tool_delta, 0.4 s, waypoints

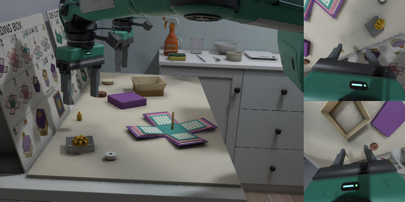R -91 276 1285, -1 100 0, -23 0 -97, 60. L -159 268 889, 0 100 0, -60 0 -80, 77. Camera 1213, 1 30 96, 100 -4 0

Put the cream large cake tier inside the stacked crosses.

R426427522500499516501 L500500500500500500500
